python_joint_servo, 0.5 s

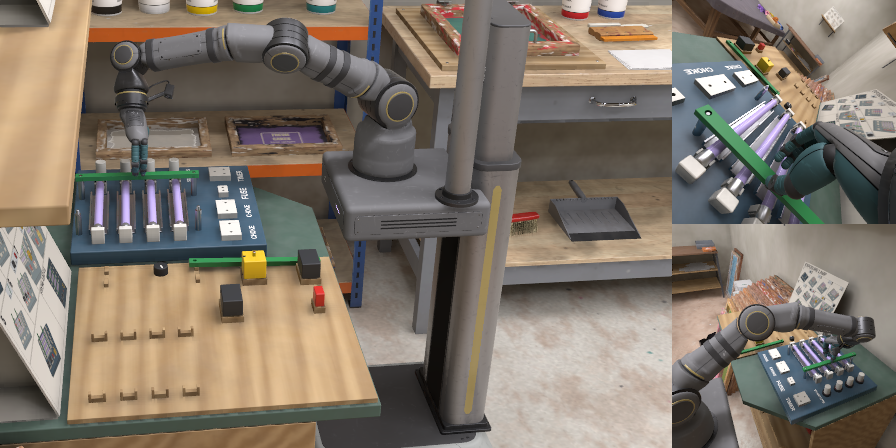R joints -16 55 -38 59 66 88 -112, 574 74 98, 1 0 -100, 0 100 0, 19, tips 12 22 105, 17 54 105, 3 54 105. Torso joints 525. Base. Camera 573 1986 969, -18 -87 -46, -98 18 5
arm.servo_j([-0.273, 0.953, -0.660, 1.025, 1.157, 1.537, -1.960])
arm.gripper.move(0.019)
arm.move_thumb(0.012, 0.022, 0.105)
arm.move_index(0.017, 0.054, 0.105)
arm.move_middle(0.003, 0.054, 0.105)
torso.move(0.525)
base.move(0.000, 0.000, 0.000)

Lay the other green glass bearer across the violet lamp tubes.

arm.servo_j([-0.721, 0.565, -0.711, 1.637, 1.092, 1.240, -1.956])
arm.gripper.move(0.026)
arm.move_thumb(0.012, 0.019, 0.105)
arm.move_index(0.017, 0.058, 0.105)
arm.move_middle(0.003, 0.058, 0.105)
